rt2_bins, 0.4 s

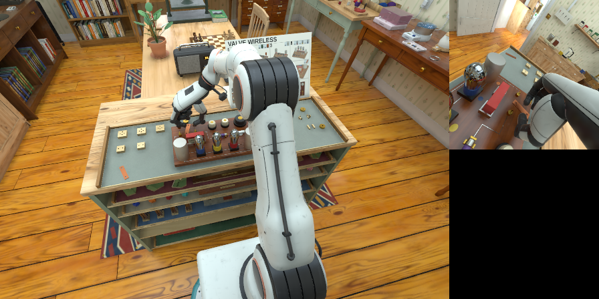R 673 137 48, 1 3 -100, 2 100 3, 11, tips 25 44 155, 25 90 157, 9 62 106, -14 57 94, -30 55 85. Base. Camera 17 139 673, 62 -14 -77, -23 -97 0

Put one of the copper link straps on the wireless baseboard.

0 127 137 118 128 129 117 234 128 128 128 128 128 128 128 128 128 128 128 128 128 128 128 128 128 128
